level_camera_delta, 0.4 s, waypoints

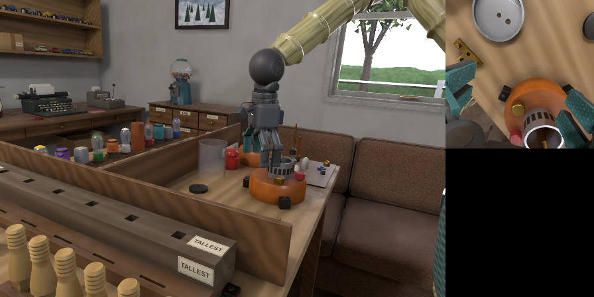R 109 226 732, 2 100 1, -25 -1 97, 112. Camera 358, 1 27 96, 100 -5 0

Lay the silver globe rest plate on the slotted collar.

R430596408500500501500
